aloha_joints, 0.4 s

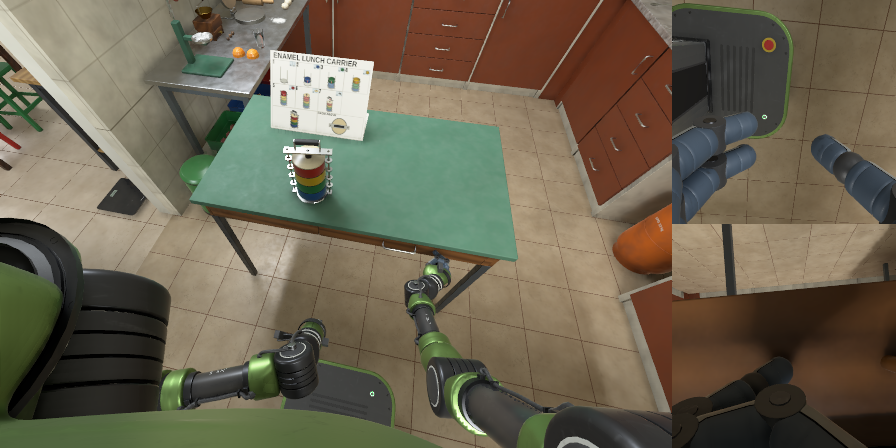R joints -8 7 46 -99 -49 19, 620 -246 737, 92 -2 -38, 1 100 -1, 0, tips 0 -3 143, 12 -33 60, -12 -33 59. L joints -68 -39 132 -38 -78 -109, 202 96 865, 1 0 -100, 100 0 1, 34, tips 0 26 146, 12 -25 147, -12 -25 147. Torso joints 679. Base. Camera 96 14 1670, 52 11 -85, 21 -98 0
[-1.185, -0.687, 2.312, -0.659, -1.368, -1.910, 0.27, 0.000, 0.026, 0.146, 0.012, -0.025, 0.147, -0.012, -0.025, 0.147, -0.144, 0.129, 0.807, -1.732, -0.861, 0.327, 0.00, 0.000, -0.003, 0.143, 0.012, -0.033, 0.060, -0.012, -0.033, 0.059, 0.679, 0.000, 0.000, 0.000]

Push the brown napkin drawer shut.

[-1.180, -0.686, 2.312, -0.657, -1.365, -1.914, 0.34, 0.000, 0.032, 0.146, 0.012, -0.031, 0.147, -0.012, -0.030, 0.147, -0.148, 0.132, 0.810, -1.730, -0.856, 0.324, 0.00, 0.000, 0.002, 0.143, 0.012, -0.002, 0.026, -0.012, -0.001, 0.025, 0.679, 0.000, 0.000, 0.000]
